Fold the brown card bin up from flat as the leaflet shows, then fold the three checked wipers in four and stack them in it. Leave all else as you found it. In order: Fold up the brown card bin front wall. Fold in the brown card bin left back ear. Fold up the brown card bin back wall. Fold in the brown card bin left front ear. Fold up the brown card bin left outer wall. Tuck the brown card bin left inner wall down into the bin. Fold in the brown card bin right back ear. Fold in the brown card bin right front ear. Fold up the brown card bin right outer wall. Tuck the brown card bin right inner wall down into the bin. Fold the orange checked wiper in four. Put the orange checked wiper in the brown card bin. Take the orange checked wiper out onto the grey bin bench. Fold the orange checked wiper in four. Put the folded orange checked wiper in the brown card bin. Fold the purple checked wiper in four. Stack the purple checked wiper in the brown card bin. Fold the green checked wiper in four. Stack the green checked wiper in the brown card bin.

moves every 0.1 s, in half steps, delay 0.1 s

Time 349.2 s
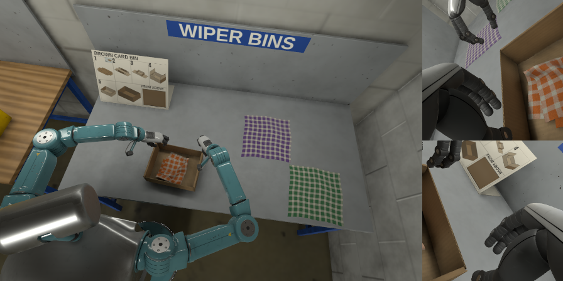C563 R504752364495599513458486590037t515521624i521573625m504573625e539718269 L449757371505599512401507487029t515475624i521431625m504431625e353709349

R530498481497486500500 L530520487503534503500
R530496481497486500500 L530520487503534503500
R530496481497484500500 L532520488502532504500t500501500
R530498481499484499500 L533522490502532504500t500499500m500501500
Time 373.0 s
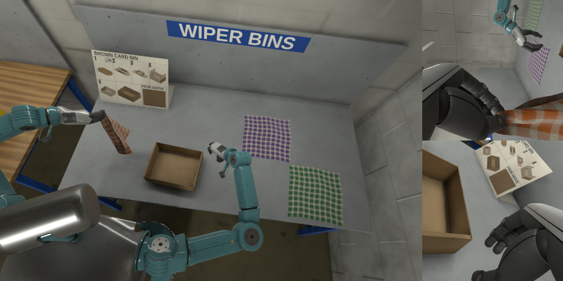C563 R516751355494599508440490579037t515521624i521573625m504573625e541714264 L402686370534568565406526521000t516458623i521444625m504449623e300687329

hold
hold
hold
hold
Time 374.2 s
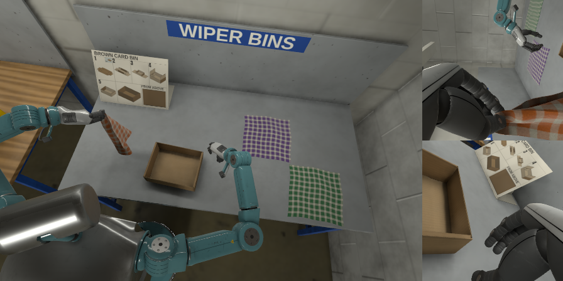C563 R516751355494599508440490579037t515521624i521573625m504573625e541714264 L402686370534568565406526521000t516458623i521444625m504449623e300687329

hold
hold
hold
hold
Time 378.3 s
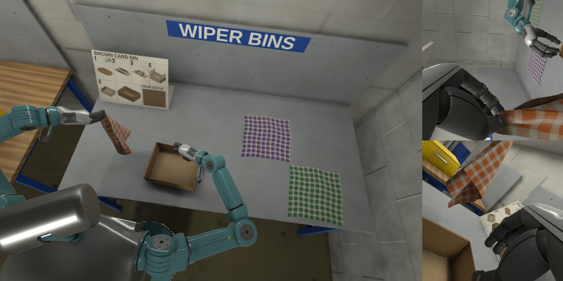C563 R471747356461588528429452551037t515521624i521573625m504573625e537725268 L402686371534568565406526521000t516458623i521444625m504449623e300687329

R436498502506492511500
R436498502506492511500
R436500502506492511500
R436500502508492512500
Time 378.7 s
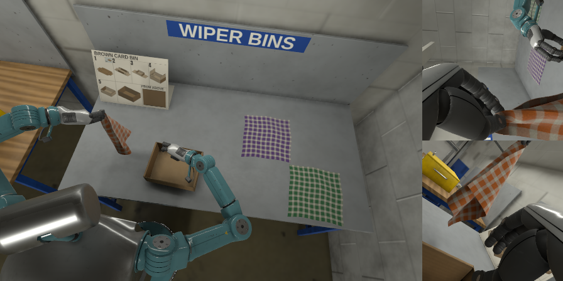C563 R457746356452583529430444544037t515521624i521573625m504573625e533731273 L402686371534568565406526521000t516458623i521444625m504449623e300687329

R435500503508492512500
R435500503508494510500e474522525
R438502503508494510500e476520524
R450500501505494510500
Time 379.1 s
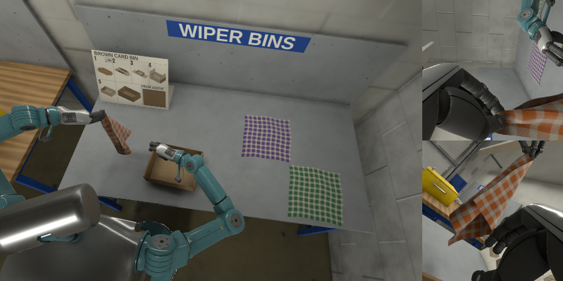C563 R443746357444577531433436537037t515521624i521573625m504573625e528737278 L402686370534568565406526521000t516458623i521444625m504449623e300687329

R465502503505496507500
R482500502
hold
hold
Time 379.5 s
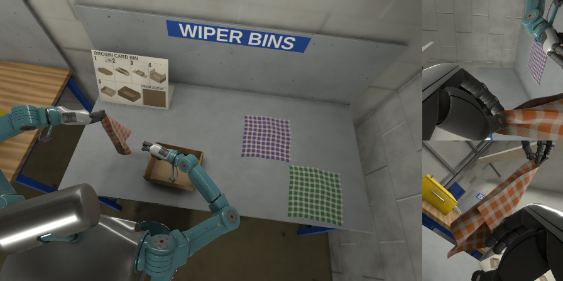C563 R438746357441574532434433534037t515521624i521573625m504573625e525739280 L402686370534568565406526521000t516458623i521444625m504449623e300687329

hold
R496494496503498494500
R488488492508500488500
R482482487512500481500
R478478483516500477500
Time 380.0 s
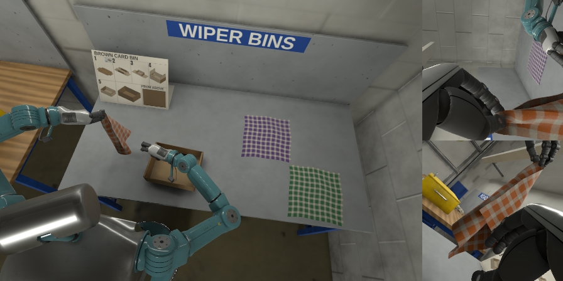C563 R436745356446577534430436532037t515521624i521573625m504573625e527735282 L402686371534568565406526521000t516458623i521444625m504449623e300687329

R474476484518500474500
R471476484518500474500i500499500
R472476486518500474500m500499500
R474478487517502472500
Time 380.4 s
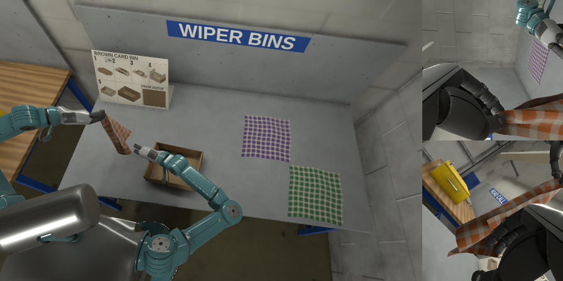C563 R431740353461580545419447524037t515521624i521572625m504573625e526731287 L402686371534568565406526521000t516458623i521444625m504449623e300687329

R473480489517502472500
R470480492518500474500
R471482493518500474500
R473482494517500475500
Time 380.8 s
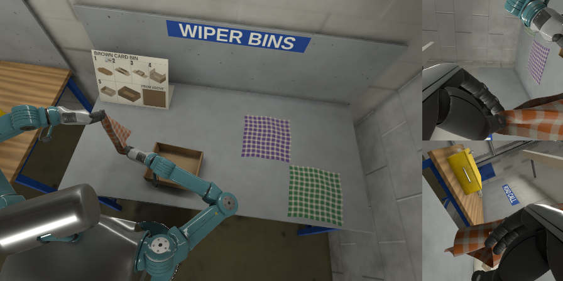C563 R426735352478580556409462518036t515521624i521572625m504572625e520729296 L402686371534568565406526521000t516458623i521444625m504449623e300687329

R471484496520496478500t500501500
R470486497523492480500
R470486497523492480500
R470486497523492480500t500499500
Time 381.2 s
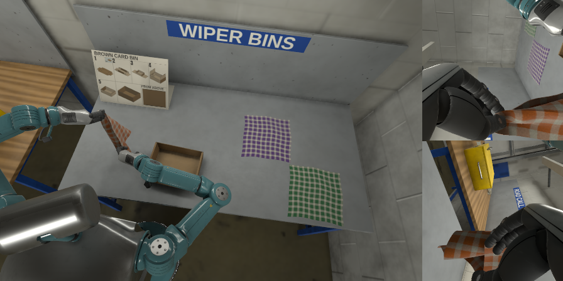C563 R420732351489573568404475510035t515522624i521572625m504572625e514726304 L402686370534568565406526521000t516458623i521444625m504449623e300687329

R469488499526490480500t500504500i500497500m500499500
R467488500526490480500t500501500i500499500
R467488500523492480500t500503500i500497500
R469490502522492482500t500499500i500501500
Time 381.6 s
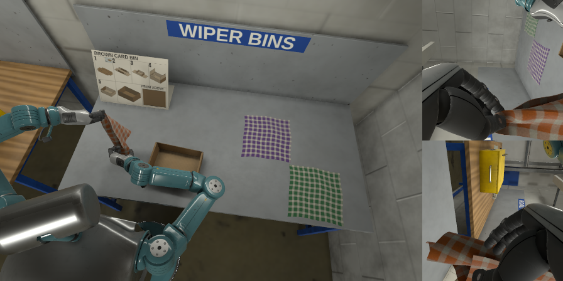C563 R414728351494560580401489501032t515524624i521570625m504571625e507724310 L402686370534568565406526521000t516458623i521444625m504449623e300687329

R473494503519492485500
R482496502514494488500
R490498502
hold
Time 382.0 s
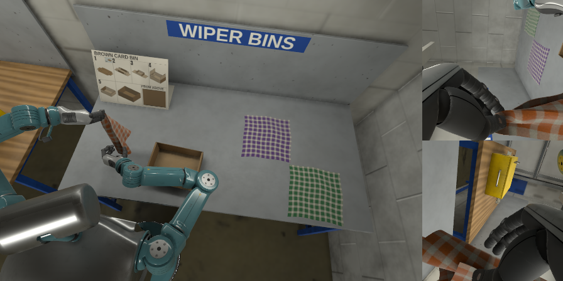C563 R409727352496551586400500495033t515523624i521571625m504571625e503722313 L402686370534568565406526521000t516458623i521444625m504449623e300687329

R500500500
hold
Ri500499500
R502504504
R503506508m500501500
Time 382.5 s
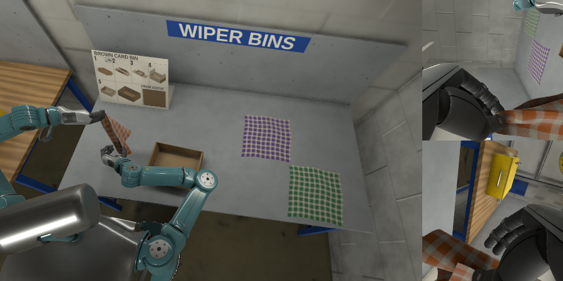C563 R409727353496551586400500495033t515523624i521570625m504571625e503722313 L402686370534568565406526521000t516458623i521444625m504449623e300687329

R505510512t500504500i500497500m500499500
R505514515503500500500t500501500i500499500
R505514518t500503500i500497500
R507514519t500499500i500501500m500499500
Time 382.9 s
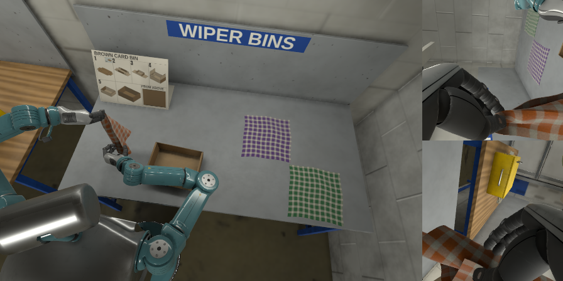C563 R410729356496550587400500495030t515525624i521569625m504570625e504723312 L402686370534568565406526521000t516458623i521444625m504449623e300687329

R507514519m500499500
R505514518t500499500i500501500
R504512514
R503508508
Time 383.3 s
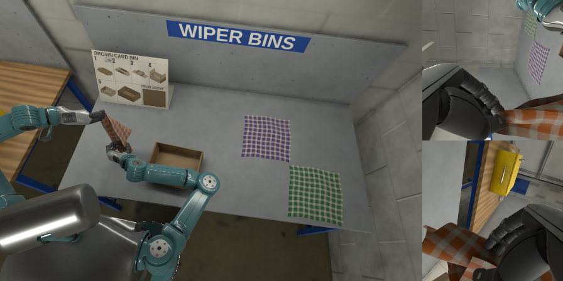C563 R411732360496550587400500495030t515524624i521569625m504570625e505724311 L402686371534568565406526521000t516458623i521444625m504449623e300687329

R503504506
hold
hold
hold
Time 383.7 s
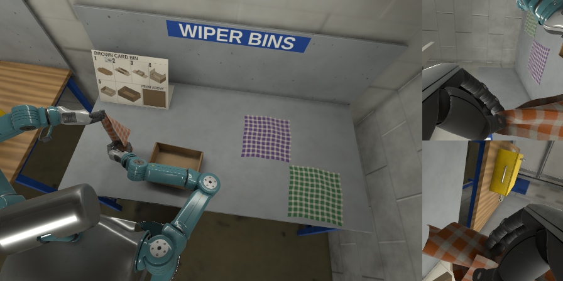C563 R411733360496550587400500495030t515524624i521569625m504570625e506725310 L402686371534568565406526521000t516458623i521444625m504449623e300687329

Rt500502500i500497500m500498500
Rt500504500i500495500m500496500
Rt500504500i500495500
Rt500504500i500494500m500496500
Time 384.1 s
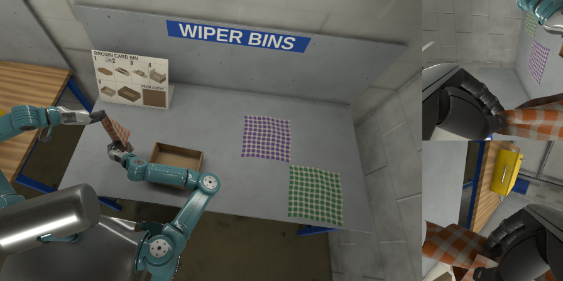C563 R411733360496550587400500495023t515527624i521565626m504566625e506725310 L402686370534568565406526521000t516458623i521444625m504449623e300687329

Rt500504500i500494500m500496500
Ri500494500m500496500
Rt500503500i500494500m500496500
Rt500503500i500494500m500496500
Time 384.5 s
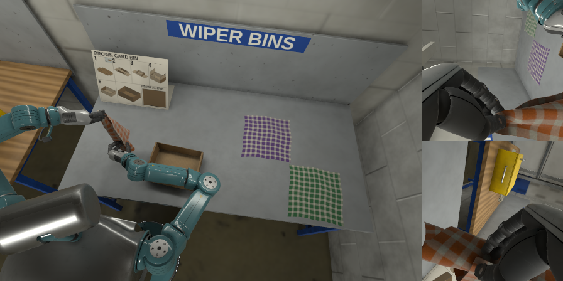C563 R411733360496550587400500495014t515531624i521558626m504562625e506725310 L402686370534568565406526521000t516458623i521444625m504449623e300687329

Rt500504500i500494499m500496500
Rt500504500i500494499m500496500
Rt500504500i500494499m500496500
Rt500504500i500496500m500496500
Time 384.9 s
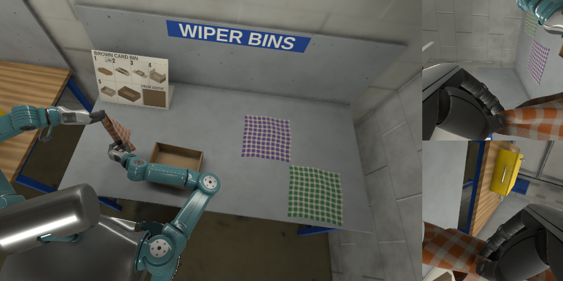C563 R411733360496550587400500495004t516535624i521551625m504557625e506725310 L402686370534568565406526521000t516458623i521444625m504449623e300687329

Rt499504500i500496500m500496500
Rt499505500i500496499m500495500
Rt500505500m500495500
Rt500506500m500495500
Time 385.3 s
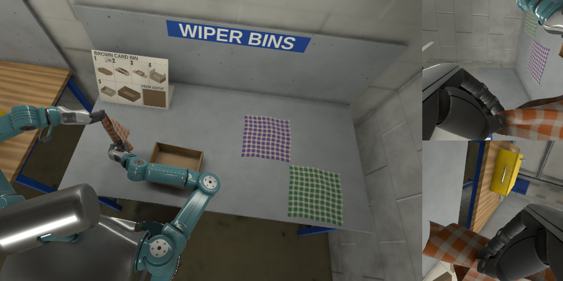C563 R411733360496550587400500495000t514537625i522548625m504552625e506725310 L402686370534568565406526521000t516458623i521444625m504449623e300687329

Rt501502499m500495500
Rt501507498i499497499m500499500
Rt502515495i498493497m500497498
Rt503522493i498489495m500496497
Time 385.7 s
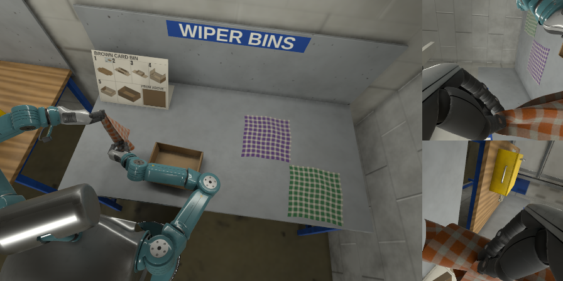C563 R411733360496550587400500495000t514537625i521548625m504550626e506725310 L402686370534568565406526521000t516458623i521444625m504449623e300687329

Rt503523491i498487494m500494496
Rt503522492
hold
Rm501495497
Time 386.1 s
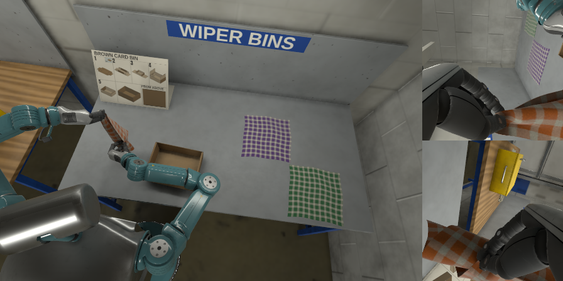C563 R411733360496550587400500495000t514542624i523546624m503549625e506725310 L402686370534568565406526521000t516458623i521444625m504449623e300687329

hold
Ri496490495
hold
hold
